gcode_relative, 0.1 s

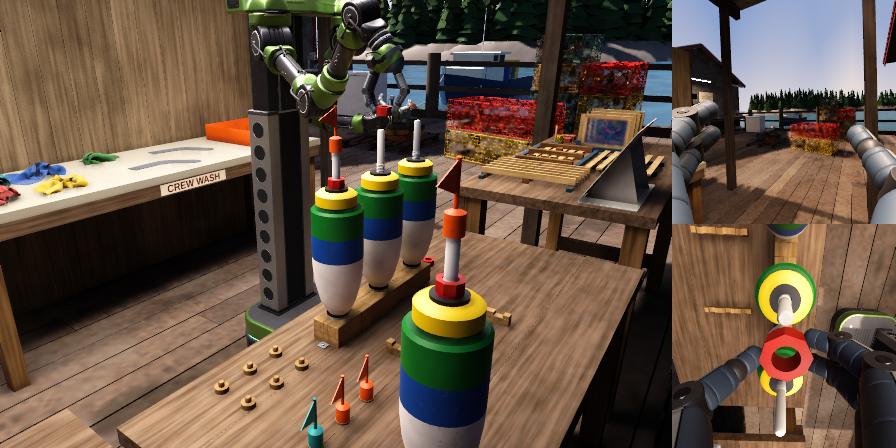R 701 -441 562, 0 0 -100, -99 -15 0, 33, tips 0 -26 145, 12 24 147, -12 24 146. L 176 439 470, -39 84 38, 88 46 -12, 108, tips 0 63 145, 12 -62 147, -12 -62 146. Base. Camera 1429 -1552 726, -59 73 -34, 78 62 -1

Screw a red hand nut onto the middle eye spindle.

T1 G91 G1 X0.0 Y-3.3 Z-4.2 A0.1 B0.3 C0.0 S18.3
T2 G91 G1 X0.0 Y0.0 Z0.0 A0.0 B0.0 C0.0 S108.4
